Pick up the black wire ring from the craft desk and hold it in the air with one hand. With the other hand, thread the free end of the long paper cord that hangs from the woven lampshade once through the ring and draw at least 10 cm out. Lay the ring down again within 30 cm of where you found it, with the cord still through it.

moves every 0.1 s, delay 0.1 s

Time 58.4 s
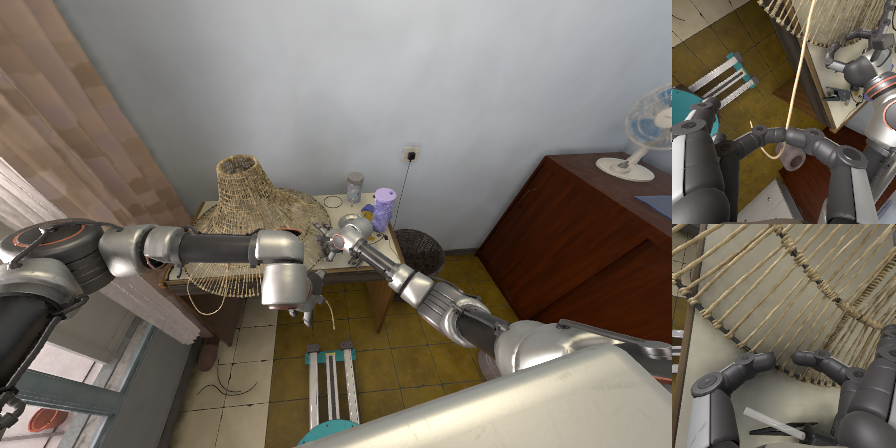C544 R488678403442576530484453587016t500483629i523602630m500516631r477602630e567626313 L490639332516589542547455576000t500509629i523423645m500497631r477422645e399568310 E486545

L526477485499498495500
L526476487499499496500
L526476487499499496500
L526477487499498495500
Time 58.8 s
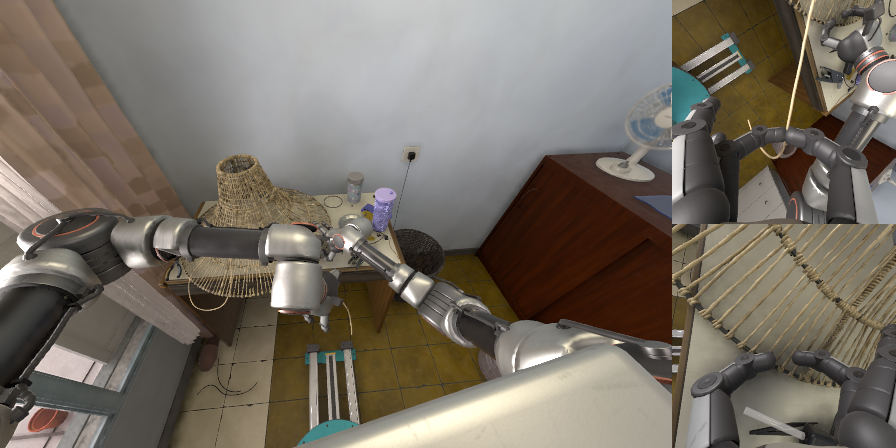C544 R488678403442576530484453587016t500482629i523602630m500516631r477602630e567626313 L500629326522589541542453578000t500509629i523423645m500497631r477422645e406566313 E486545

L526476487499498495500
L526476487499499496500
L524478488499499496500
L522480490499499496500
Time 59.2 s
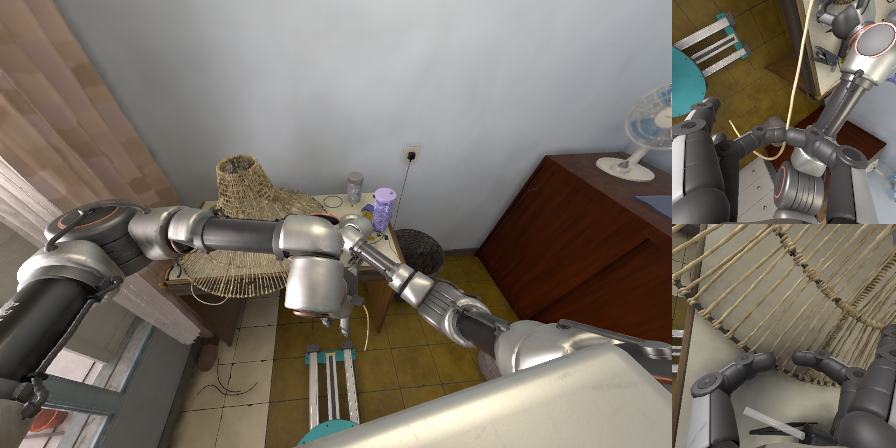C544 R488678403442576530484453587016t500482629i523602630m500516631r477602630e567626314 L511619320527588540536452580000t500509629i523423645m500497631r477422645e415564316 E486545

L518483491500499497500
L514487493500499498500
L509493496
hold
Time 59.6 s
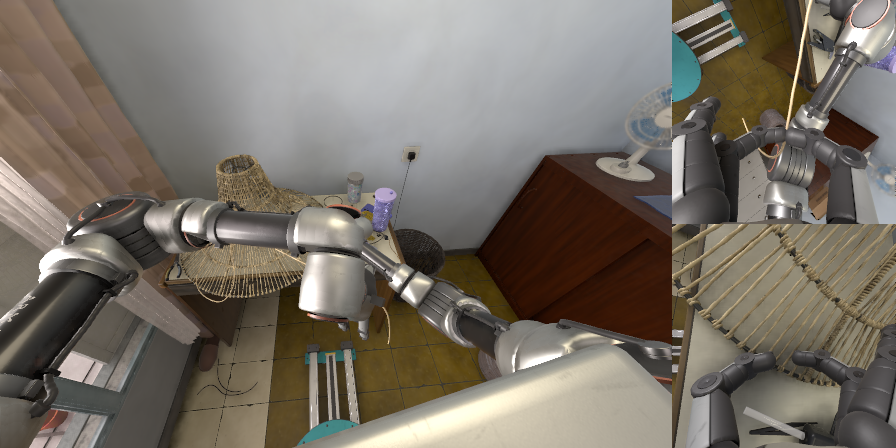C544 R488678403442576530484453587016t500482629i523602630m500516631r477602630e567626314 L518612316530587540533451581000t500509629i523423645m500497631r477422645e422562318 E486545

L501499500
hold
hold
hold
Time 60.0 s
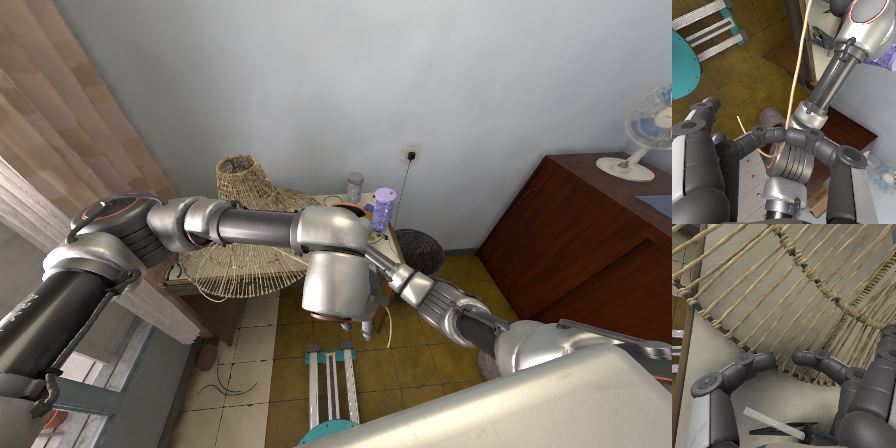C544 R488678403442576530484453587016t500482629i523602630m500516631r477602630e567626314 L520611315530587540533451581000t500509629i523423645m500497631r477422645e423562318 E486545

R499503500t500497502
hold
hold
hold
